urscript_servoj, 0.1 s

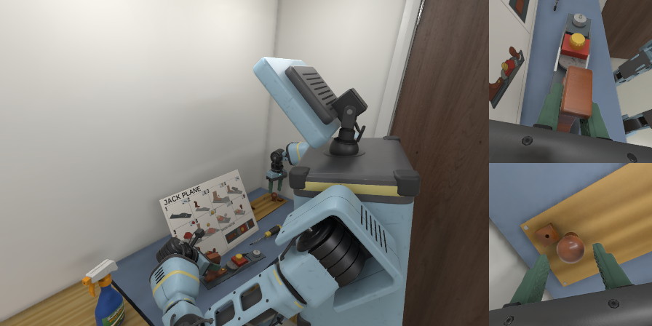R joints 62 83 -73 75 -90 69 -156, 351 -653 77, -1 -1 -100, 53 85 -1, 57. L joints 51 26 -58 88 -85 76 -74, 378 18 68, -35 -69 -64, -89 45 0, 22. Torso joints 509. Base. Camera 20 701 760, 34 -87 -36, -92 -38 6
servoj([1.0825, 1.4453, -1.2789, 1.3114, -1.5653, 1.2049, -2.7293]) # right
rq_move(124) # right
servoj([0.8856, 0.4534, -1.0076, 1.5321, -1.4850, 1.3200, -1.2919]) # left
rq_move(203) # left
set_torso([0.509])
set_base([0.000, 0.000, 0.0000])

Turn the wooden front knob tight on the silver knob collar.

servoj([1.1699, 1.4266, -1.4296, 1.2837, -1.5370, 1.1396, -2.7385]) # right
servoj([0.8893, 0.4574, -1.0048, 1.5418, -1.4841, 1.3202, -1.2852]) # left
rq_move(218) # left
set_torso([0.508])
